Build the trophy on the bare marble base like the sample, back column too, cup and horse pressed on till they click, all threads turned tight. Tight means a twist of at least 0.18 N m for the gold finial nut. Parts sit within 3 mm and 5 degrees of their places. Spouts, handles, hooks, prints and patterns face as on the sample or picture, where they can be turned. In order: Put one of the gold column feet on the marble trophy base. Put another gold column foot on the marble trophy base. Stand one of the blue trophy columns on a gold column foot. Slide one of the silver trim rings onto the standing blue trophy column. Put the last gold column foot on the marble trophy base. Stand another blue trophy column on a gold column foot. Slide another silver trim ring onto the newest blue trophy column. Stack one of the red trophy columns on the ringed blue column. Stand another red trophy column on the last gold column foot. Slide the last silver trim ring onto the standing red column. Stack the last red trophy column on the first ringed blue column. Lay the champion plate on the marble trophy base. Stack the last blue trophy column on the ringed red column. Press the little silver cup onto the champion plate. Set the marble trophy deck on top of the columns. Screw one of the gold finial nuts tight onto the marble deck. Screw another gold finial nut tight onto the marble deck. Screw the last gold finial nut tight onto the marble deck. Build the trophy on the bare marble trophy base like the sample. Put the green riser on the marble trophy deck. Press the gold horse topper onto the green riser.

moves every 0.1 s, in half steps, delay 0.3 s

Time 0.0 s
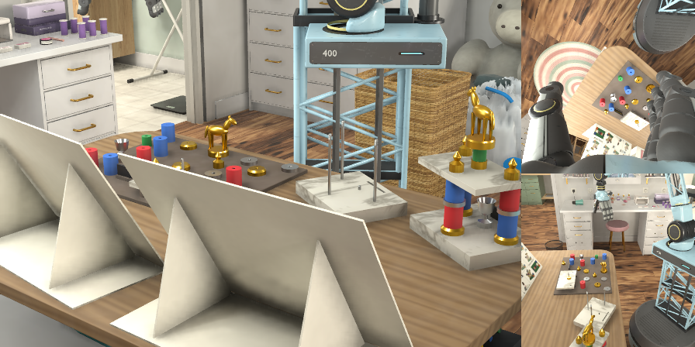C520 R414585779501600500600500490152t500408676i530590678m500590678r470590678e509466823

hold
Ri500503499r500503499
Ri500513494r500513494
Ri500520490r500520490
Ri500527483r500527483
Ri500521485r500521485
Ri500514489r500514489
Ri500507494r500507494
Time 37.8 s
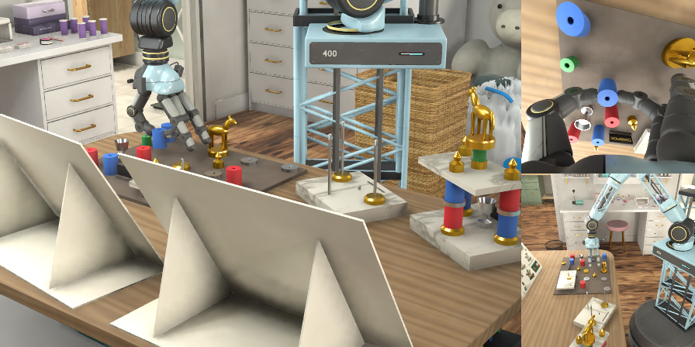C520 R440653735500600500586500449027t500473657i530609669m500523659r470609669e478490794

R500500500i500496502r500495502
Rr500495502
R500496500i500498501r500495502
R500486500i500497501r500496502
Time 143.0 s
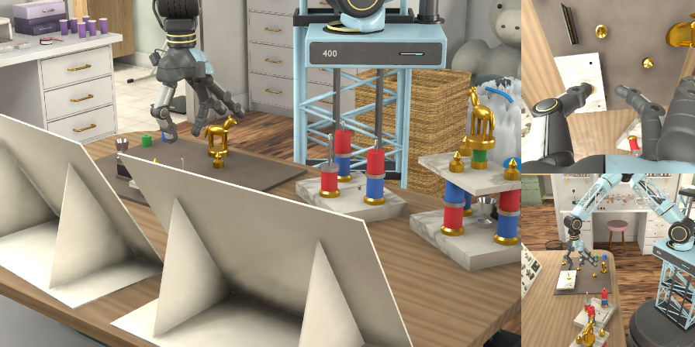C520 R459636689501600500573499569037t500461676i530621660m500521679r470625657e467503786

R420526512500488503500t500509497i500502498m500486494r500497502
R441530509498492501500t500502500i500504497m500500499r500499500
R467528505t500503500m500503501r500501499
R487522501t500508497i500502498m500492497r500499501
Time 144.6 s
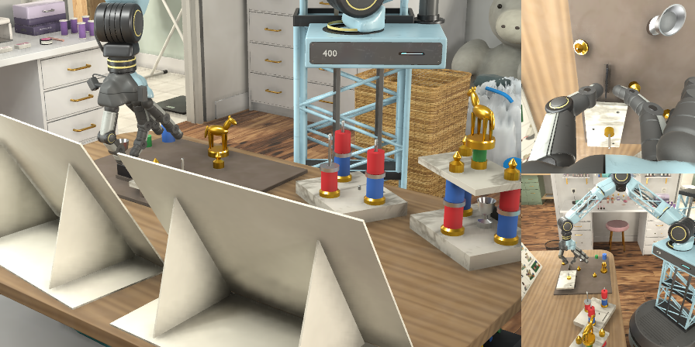C520 R428649692500600500562500578015t500480676i530624657m500518678r470625657e455520788

R500510500t500505500m500495500
Rt500505500m500495500
R500500500t500505500m500495500
Rt500505500m500495500
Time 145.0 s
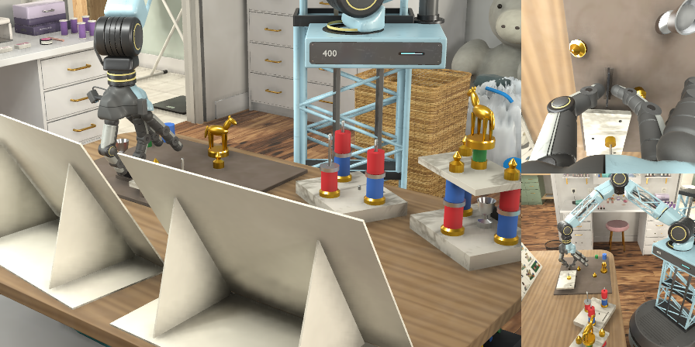C520 R428656692500600500562500578008t500483676i530624657m500514678r470625657e453524787

Rt500503499m500495498r500499501
Rt500508496i500494505m500487493r500495505
R500494500t500513493i500493506m500479489r500493506
R500488500t500513493i500492506m500479489r500492507
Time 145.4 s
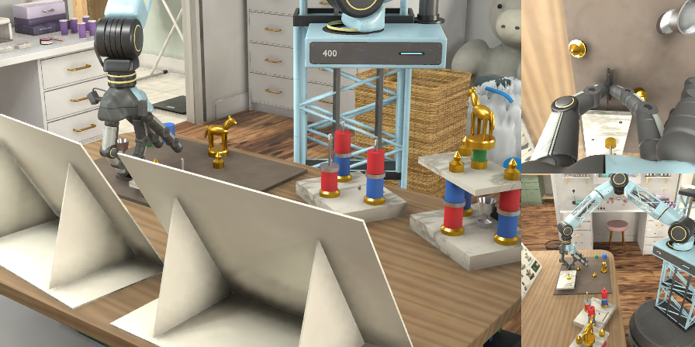C520 R428656692500600500562500578001t500487676i530624657m500511679r470625657e453524787

R500482500t500514494i500492506m500478490r500491507
R500478500t500513494i500492506r500493505
R502470499i500492505r500494504
R503464500i500492505m500478489r500496503
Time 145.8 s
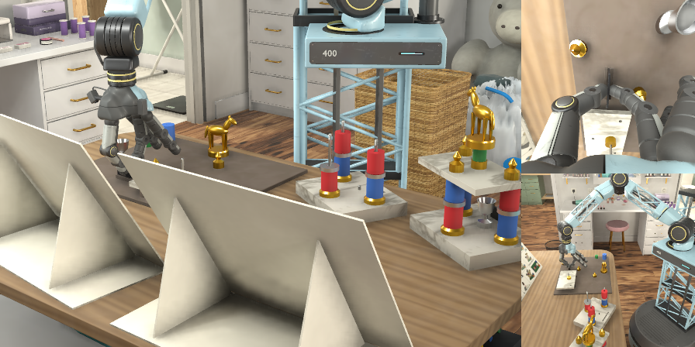C520 R428655692500600500562500578000t500488675i530618663m500510678r470617664e453524787

R503468500i500492505r500495503
R501480502i500492505
R498490501i500492505r500498501
Ri500494503r500497501
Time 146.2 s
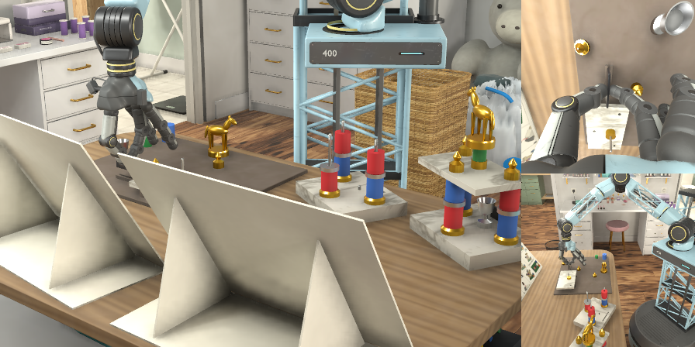C520 R428649692500600500562500578000t500488675i530608669m500510678r470609669e454520788

hold
Rr500496502
R502498499i500498501r500494503
R503488500
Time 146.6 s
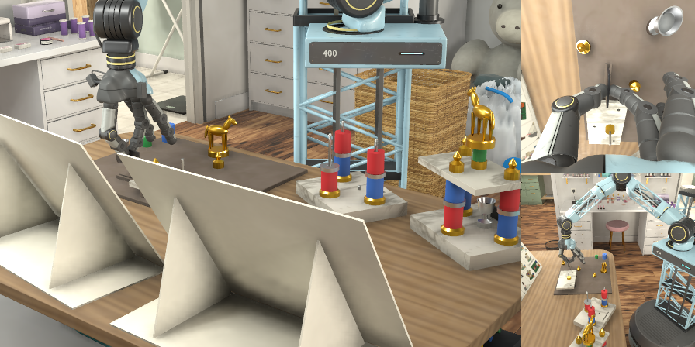C520 R428647692500600500562500578000t500488675i530600675m500510678r470605672e455519789

R509474498
R532464494499504498500i500499500r500497501
R559460488499506498500
R585464481499508498500e529460496
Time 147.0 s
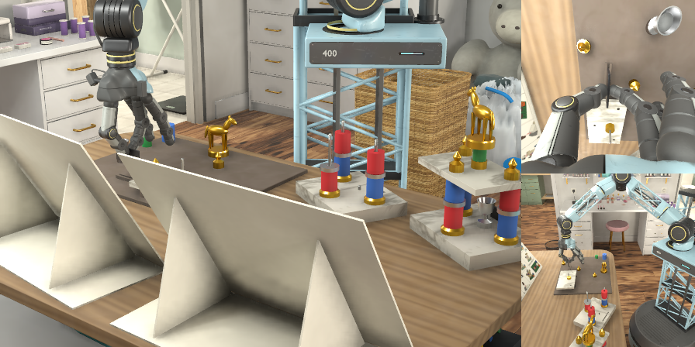C520 R428645692500600500562500578000t500488675i530596676m500510678r470598675e455518789

R602468480500510497500
R609474479499512496500
R612474476499512496500
R611474477499512496500
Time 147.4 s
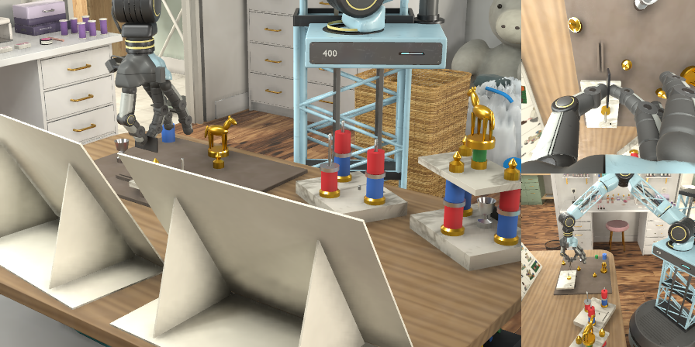C520 R442638689501600499566501575000t500488675i530595676m500510678r470595676e460511789

R609474476499512496500e535466480
R608474477499512496500e535468480
R609474476499512496500e538470477
R609474476499512496500e541470474
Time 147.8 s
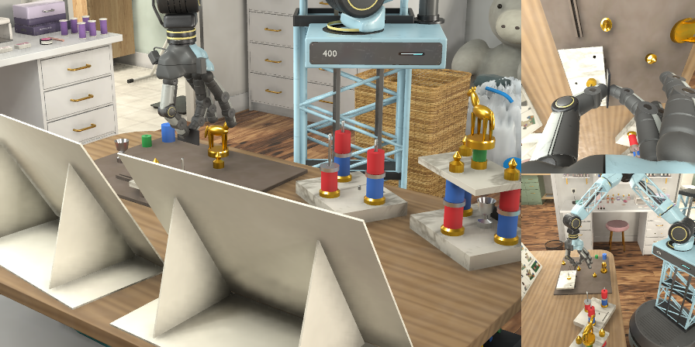C520 R462633685503600498571500570000t500488675i530595676m500510678r470595676e469502785

R611474477499510496500e541470474
R611474477499510496500e544472474
R609474476499512496500e544474474
R611474477499512496500e546474473
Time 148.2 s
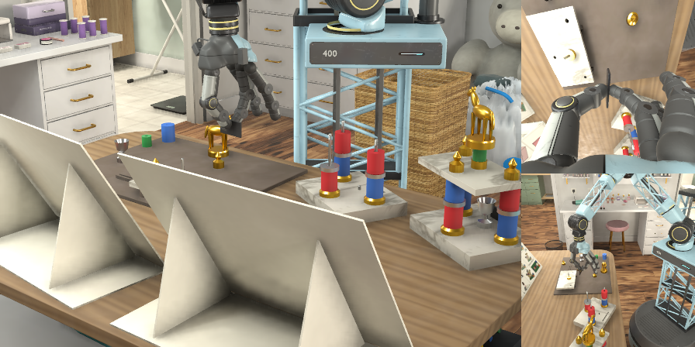C520 R488627680505600497578499563000t500488675i530595676m500510678r470595676e477495780

R609474476497512497500e546474473
R609476476497510497500
R609476476497510497500
R608476477497512497500
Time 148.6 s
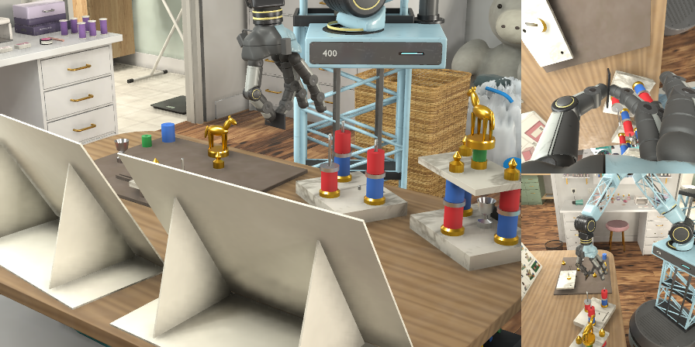C520 R511621676506600495583497556000t500488675i530595676m500510678r470595676e487489775

R606478478497512497500
R595482481500510497500
R579488484500508497500
R558504487499506498500
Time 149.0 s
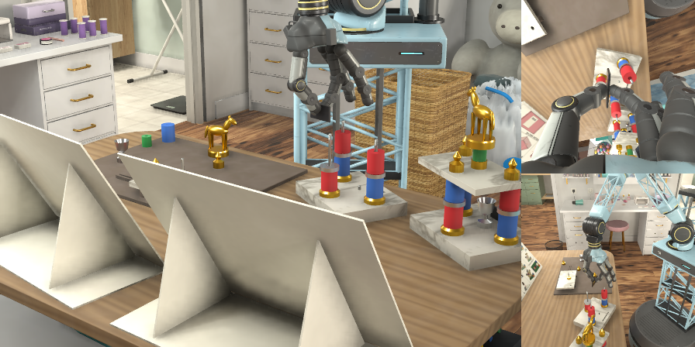C520 R533616671507599493587497549000t500488675i530595676m500510678r470595676e498484769

R545522490497504497500
R537552491499504498500
R537580491499504498500
R540598491499504498500e506542434
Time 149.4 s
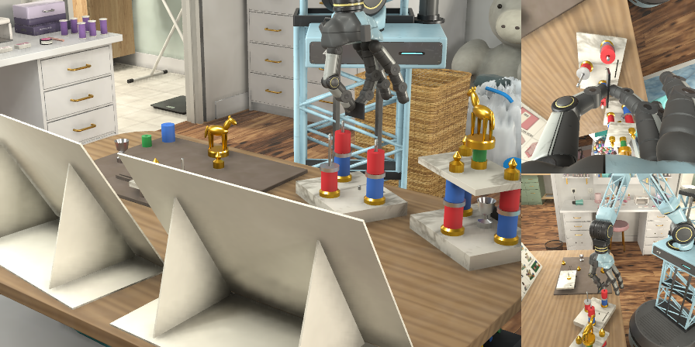C520 R549616668508599492590497544000t500488675i530595676m500510678r470595676e506482764

R537602491
R529592493499502498500
R523578496497502500500
R513554497
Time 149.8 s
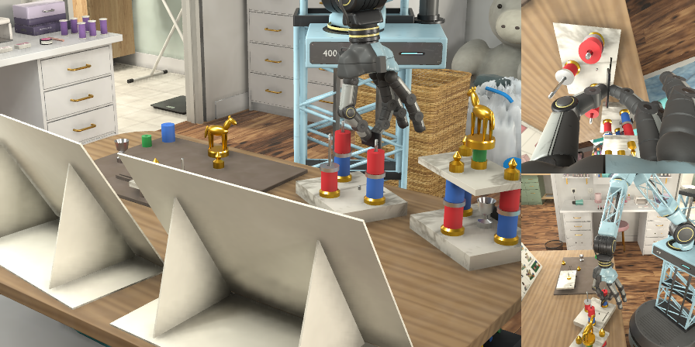C520 R557633666509599492591496541000t500488675i530595676m500510678r470595676e509488753

R504534499
R500514500
hold
hold
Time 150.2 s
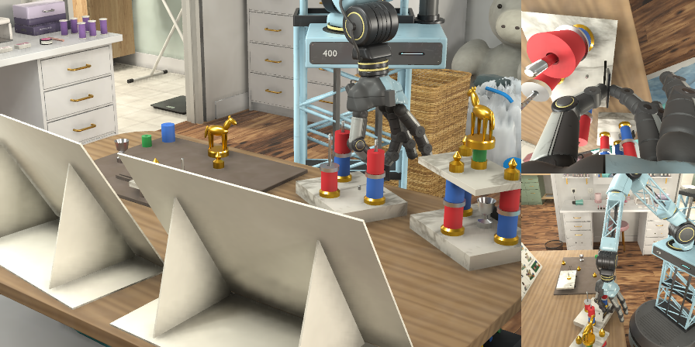C520 R561647665509599491592496540000t500488675i530595676m500510678r470595676e512495742

hold
hold
R496502501501502502500
R493504504504502502500
R493508504
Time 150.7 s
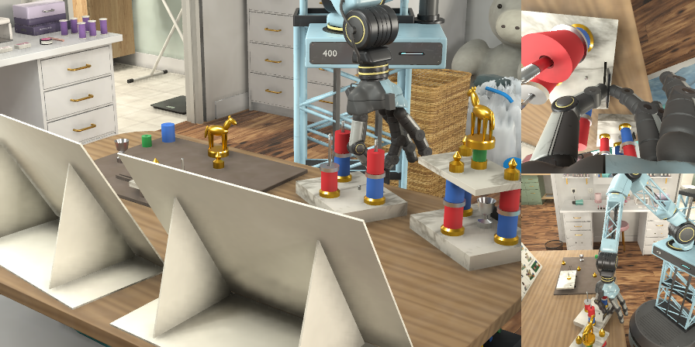C520 R561648666509599490591496540000t500488675i530595676m500510678r470595676e512496741

R496508501
R498506501
hold
hold
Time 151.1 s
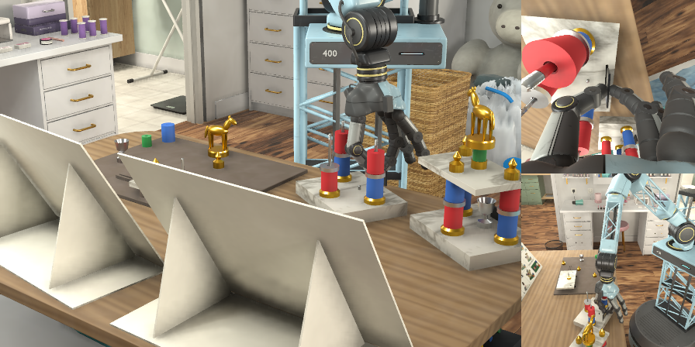C520 R560650666508599492592496539000t500488675i530595676m500510678r470595676e512496740

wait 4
R500502500
R499504498
R499506498
R500506500
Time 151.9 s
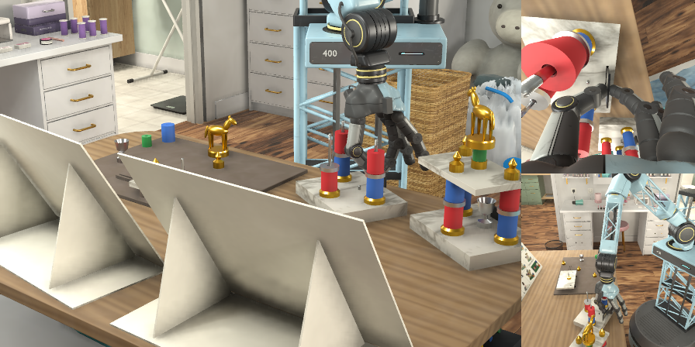C520 R560650666508599492592496539000t500488675i530595676m500510678r470595676e512497740

R500504503
R498504504
R498504504
R500504503504500502500
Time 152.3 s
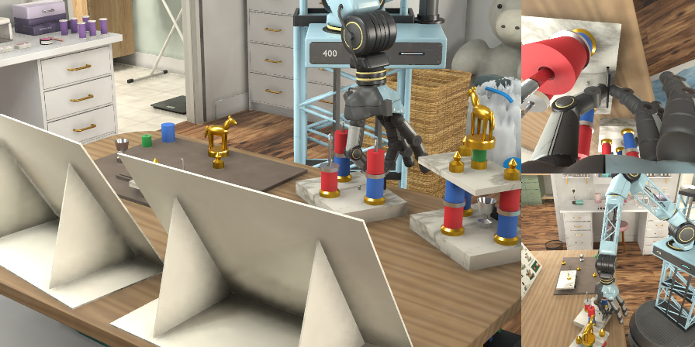C520 R560651666508599492592496539000t500488675i530595676m500510678r470595676e512497739

R499504498510500502500
R500504494515502502500
R500504494514502501500
R503504497510500502500
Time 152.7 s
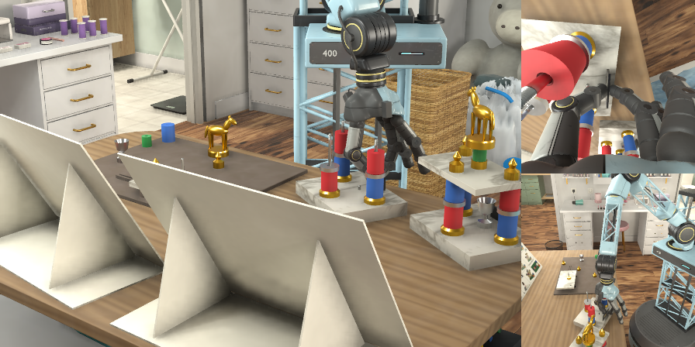C520 R560652667507600494592496539000t500488675i530595676m500510678r470595676e512498739

hold
R500500500
hold
hold
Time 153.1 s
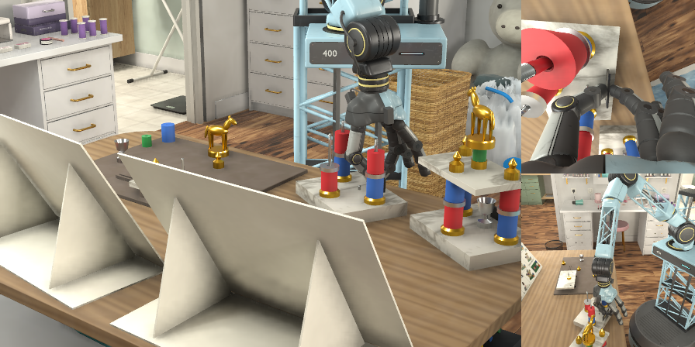C520 R560653666506600502592494538000t500488675i530595676m500510678r470595676e511502735

R499502498502500499500
R499504498502500496500
R499506498
R500506500500500497500
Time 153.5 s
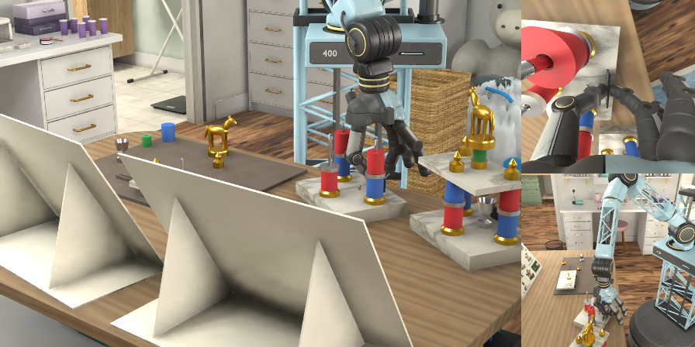C520 R560653666506600502592494538000t500488675i530595676m500510678r470595676e511502735

R500502500
hold
hold
hold
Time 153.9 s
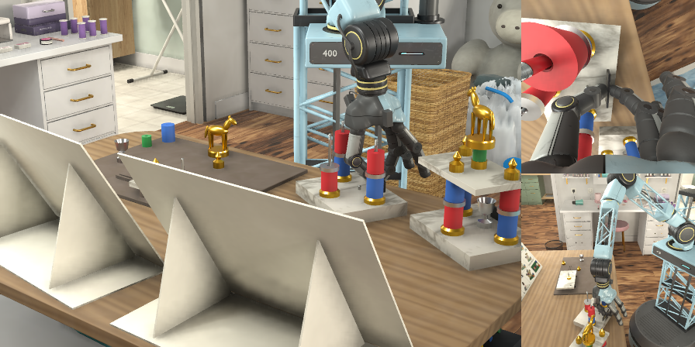C520 R560654666508600503592492538000t500488675i530595676m500509678r470595676e509504734

Rt500506498m500488495
R500498500t500501500m500499500
Rt500499500m500501500
hold
Rt500499499m500500499
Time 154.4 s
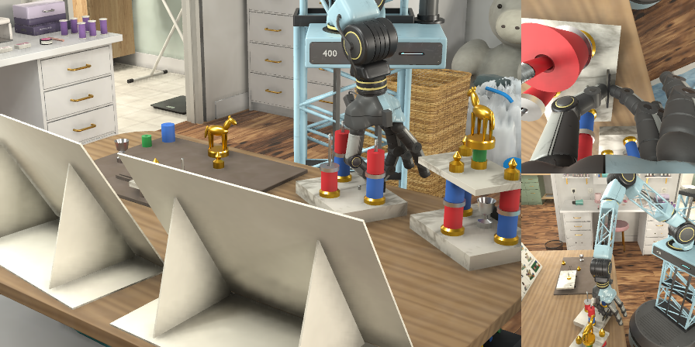C520 R559654666508600503592491538000t500488675i530595676m500510678r470595676e509504734

Rt500499499m500500499
Rt500495499i500502499m500505499r500502499
R500498500t500492500i500515492m500508500r500515492
R500486500i500520489m500506500r500520489
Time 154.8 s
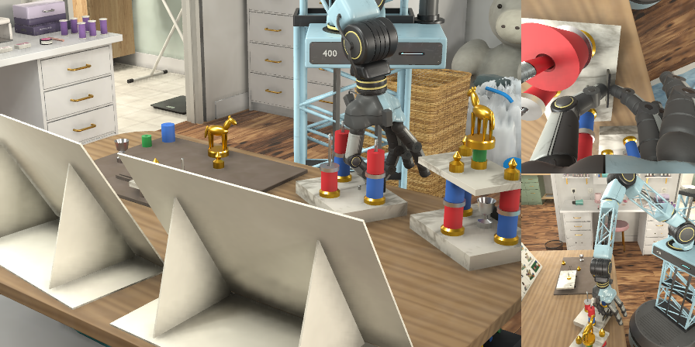C520 R559654666508600503592491538002t500486676i530595676m500512678r470595676e509504734

R498472501t500497501i500519488m500502501r500519488
R497446503t500497500i500515489m500503500r500514490
R494424505t500494500i500510492m500506500r500509492
R485408513t500491500i500507494m500509500r500506494
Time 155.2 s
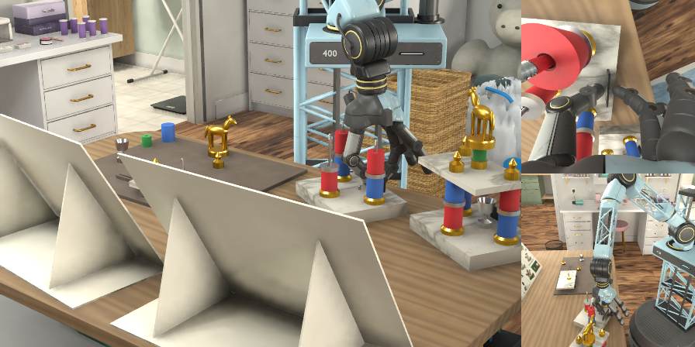C520 R559653666508600503592491538015t500480675i530608670m500518678r470608669e509503735

R474406525t500489500m500510500r500504497e486450569
R464410532
R459416536
R461434534503502500500m500502500
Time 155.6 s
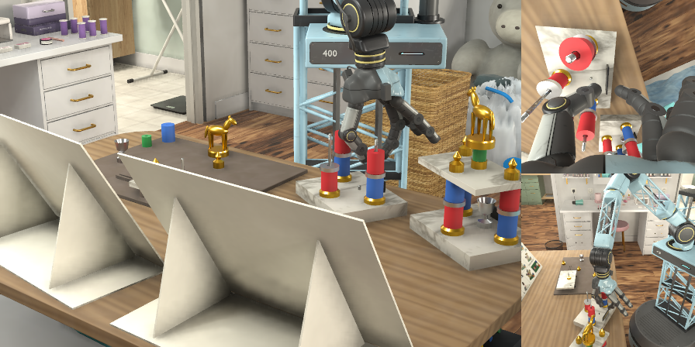C520 R558639667508600503592492538026t500475676i530623659m500524678r470622659e509495743

R462454533
R460478533
R453492541501500502500
R440504553
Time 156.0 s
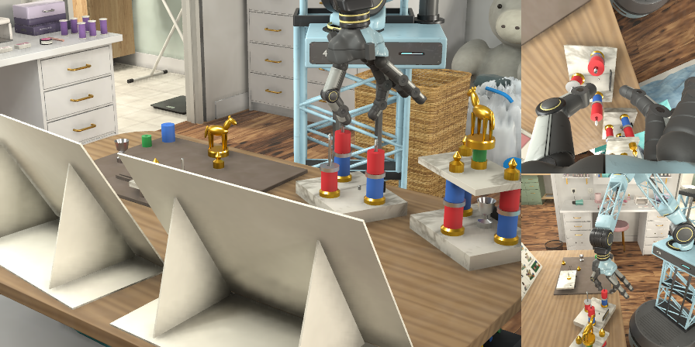C520 R550621674508600502592492538040t500467676i530624657m500530678r470625657e506485759

R426510565498502501500
R416512571498502501500
R416512574e479484564
R417512573500502503500e480488563
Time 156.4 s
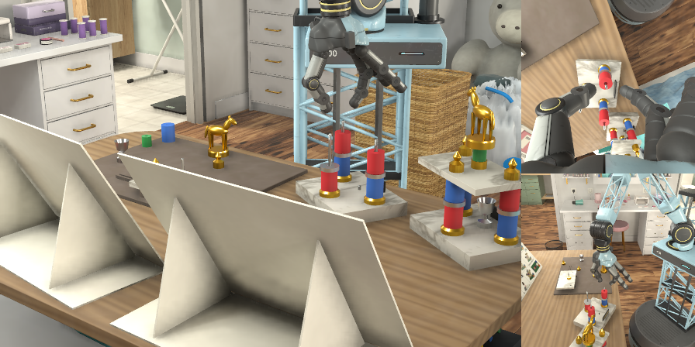C520 R540619682507600503592492538041t500467676i530624657m500531678r470625657e505480768

R417514573e485488561
R419514574e488490559
R417512573501500502500e489490557
R415512572500502503500e491492556
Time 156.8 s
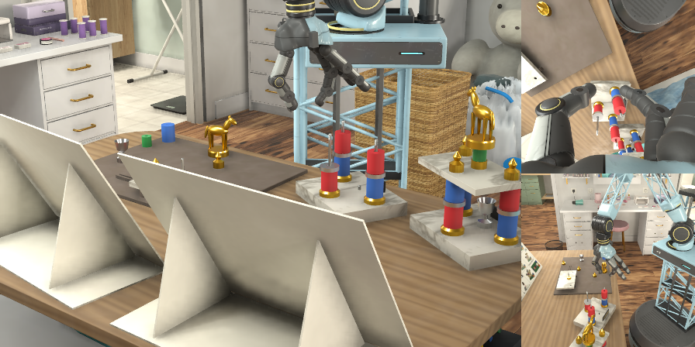C520 R522621696506600502593494537041t500467676i530624657m500531678r470624657e500477782

R416512574e491494556
R417512573501502504500e489496555
R417512573e490498552
R417512573
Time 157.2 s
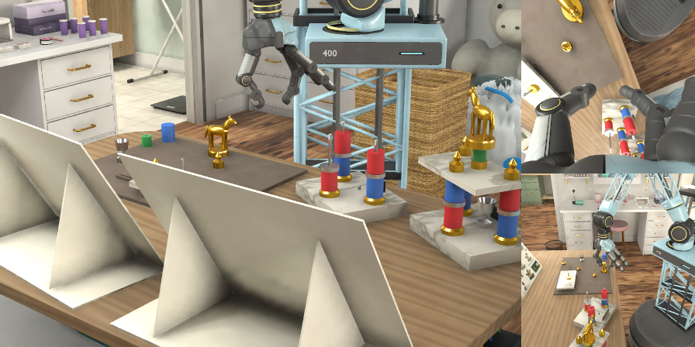C520 R505624711505600501593495536041t500467676i530624657m500531678r470624657e498475795

R417514573
R419518574500502503500
R420524573
R420528570500502503500
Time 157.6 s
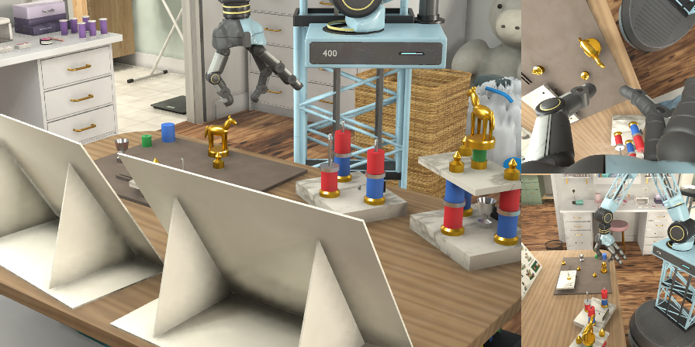C520 R487626726504600501593496535041t500467676i530624657m500531678r470624657e495474806

R420532570
R420532570500502503500
R420532570
R422532569501500504500
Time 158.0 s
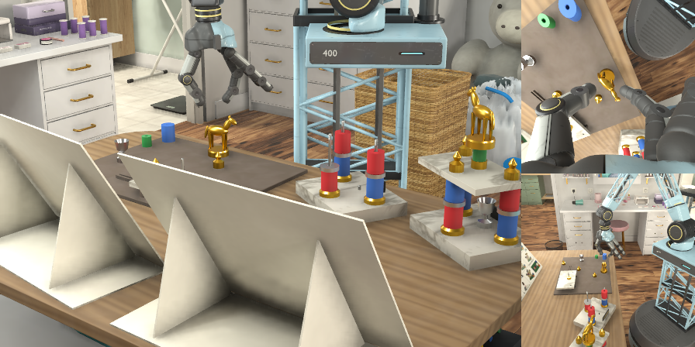C520 R470631741503600500594497534041t500467676i530624657m500531678r470624657e490477816

R425534566e469526538
R438534554500502503500e470528532
R453534541500502503500e473524521
R474530522
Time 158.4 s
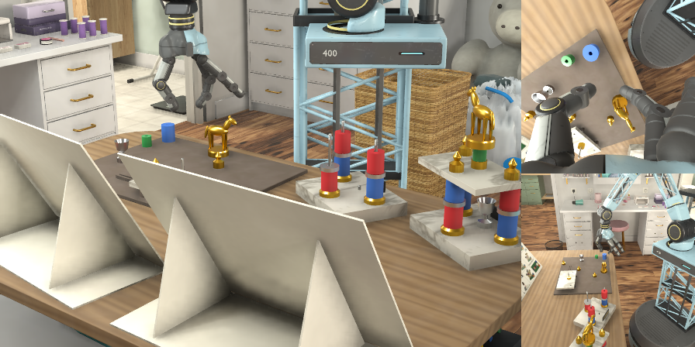C520 R453638755502600500594498534041t500467676i530624657m500531678r470624657e484481824

R491524508
R500514500
hold
hold
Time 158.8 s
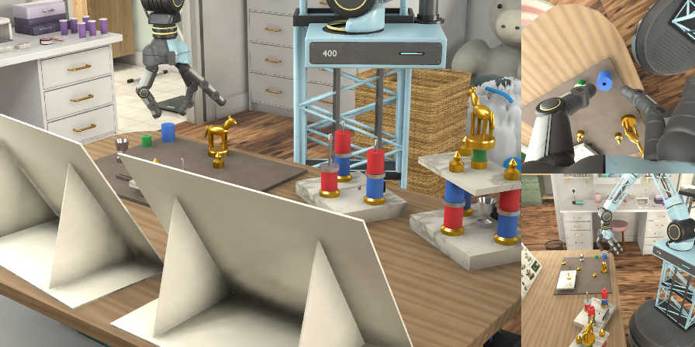C520 R443645764501600500594499533041t500467676i530624657m500531678r470624657e478487830

hold
hold
R496506495
R493514492
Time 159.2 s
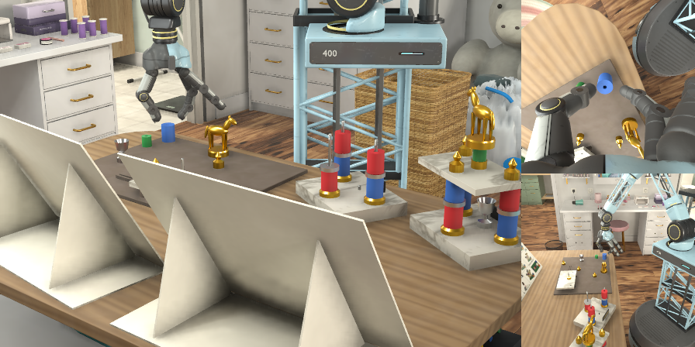C520 R443647764500600500594500533041t500467676i530624657m500531678r470624657e477487829

R495522491
R498526494t500501500m500498500
R499524498498500501500t500504500m500495500
R500518500
Rt500504500m500495500
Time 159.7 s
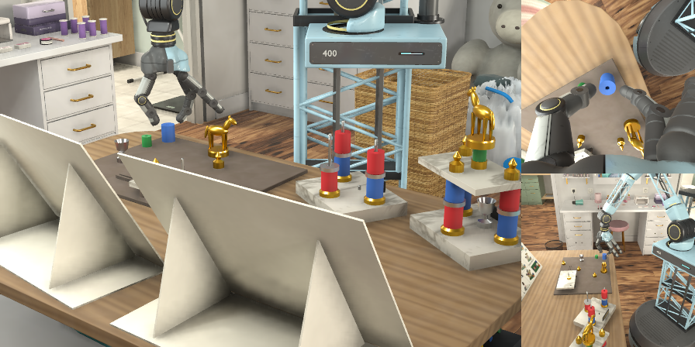C520 R442650763501600500594499533041t500467676i530624657m500531678r470624657e475489827

Rt500504500m500495500
R500500500t500504500m500495500
Rt500501500m500497499
Rt500506498i500496504m500489496r500497503
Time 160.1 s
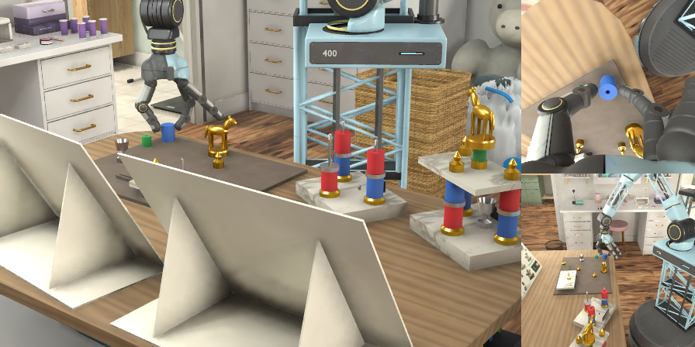C520 R442654762500600500594500533033t500470675i530624657m500526678r470624657e472491826

R500498500t500512496i500493506m500481493r500493506
R500492500t500514495i500493506m500479492r500493506
R500480500t500514495i500492506m500479492r500492506
R500468500i500492506r500492506
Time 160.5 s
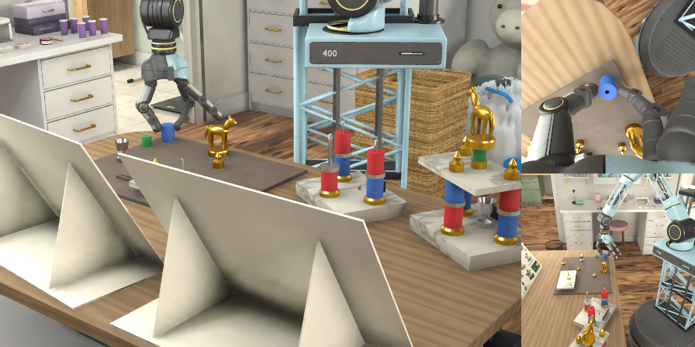C520 R442654762500600500594500533029t500472676i530623659m500524678r470623658e472491826

R500458500i500492506r500492506
R500462500i500492505r500492505
R502474499i500492505r500492505
R500488500
